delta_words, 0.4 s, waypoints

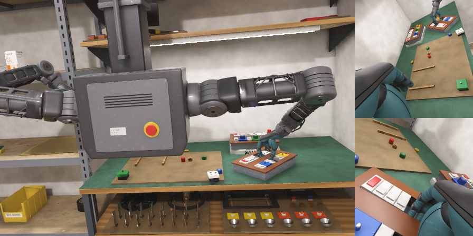R 372 488 1280, -10 99 -3, -64 -4 77, 32, tips 16 23 124, 24 71 126, 7 70 125, -10 43 56. L -488 209 1311, -1 100 1, -92 0 -40, 96, tips 15 12 123, 21 -106 124, 4 -106 125, -13 -107 122. Base. Camera 538, -2 21 98, 100 8 0

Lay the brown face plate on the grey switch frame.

R right 1 down 4 close 15t502522494i498489497m499490497r500499501 B500500500
